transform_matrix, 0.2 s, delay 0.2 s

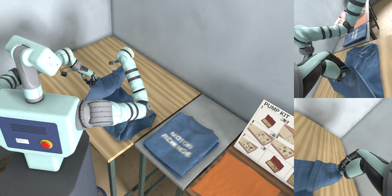R 583 -240 222, 14 2 -99, 97 18 14, 0, tips 13 37 102, 17 47 104, 3 46 103. L 400 -95 222, 1 -10 -99, -9 99 -10, 0, tips 14 -37 103, 16 -49 105, 4 -48 104. Base. Camera -644 -475 1174, 72 5 -69, 11 -99 5
right matrix: -0.180 0.974 0.138 0.583 0.984 0.178 0.023 -0.240 -0.002 0.140 -0.990 0.222; gripper: 0.000; thumb: 0.013 0.037 0.102; index: 0.017 0.047 0.104; middle: 0.003 0.046 0.103
left matrix: -0.996 -0.090 0.013 0.400 -0.091 0.991 -0.103 -0.095 -0.003 -0.104 -0.995 0.222; gripper: 0.000; thumb: 0.014 -0.037 0.103; index: 0.016 -0.049 0.105; middle: 0.004 -0.048 0.104
base: 0.000 0.000 0.000

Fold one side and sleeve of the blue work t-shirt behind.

right matrix: -0.171 0.973 0.155 0.575 0.985 0.166 0.044 -0.250 0.017 0.160 -0.987 0.221; thumb: 0.015 0.049 0.097; index: 0.017 0.037 0.100; middle: 0.004 0.044 0.102
left matrix: -0.995 -0.097 0.026 0.391 -0.099 0.991 -0.093 -0.105 -0.017 -0.095 -0.995 0.222; thumb: 0.015 -0.051 0.096; index: 0.016 -0.036 0.100; middle: 0.004 -0.044 0.102
